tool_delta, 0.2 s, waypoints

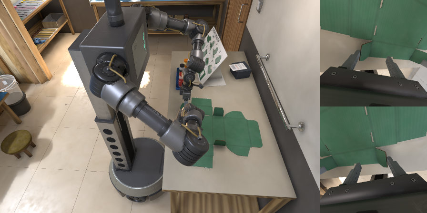R 87 962 659, 4 98 22, -15 22 -96, 75. L 123 962 892, -3 97 -22, -15 -22 -96, 76. Base. Camera 1821, -3 74 68, 100 5 0

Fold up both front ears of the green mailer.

R501498502501500500499 L501503503499500500499 B500500500
